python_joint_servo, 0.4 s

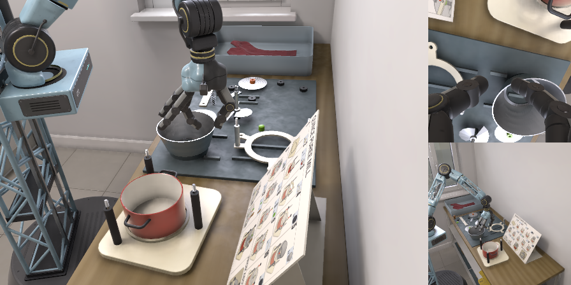R joints -21 42 -65 118 48 53 119, 549 -274 175, -1 -1 -100, -99 16 1, 32, tips 0 -28 175, 30 118 163, 0 27 178, -30 125 157. Torso joints 485. Base. Camera 494 -1170 711, 6 83 -56, 99 -12 -7
arm.servo_j([-0.358, 0.730, -1.129, 2.052, 0.831, 0.925, 2.072])
arm.gripper.move(0.032)
arm.move_thumb(0.000, -0.028, 0.175)
arm.move_index(0.030, 0.118, 0.163)
arm.move_middle(0.000, 0.027, 0.178)
arm.move_ring(-0.030, 0.125, 0.157)
torso.move(0.485)
base.move(0.000, 0.000, 0.000)

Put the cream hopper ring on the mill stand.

arm.servo_j([-0.465, 0.788, -1.111, 1.970, 0.873, 0.964, 2.275])
arm.move_thumb(0.000, -0.029, 0.176)
arm.move_index(0.030, 0.125, 0.157)
arm.move_ring(-0.030, 0.126, 0.156)
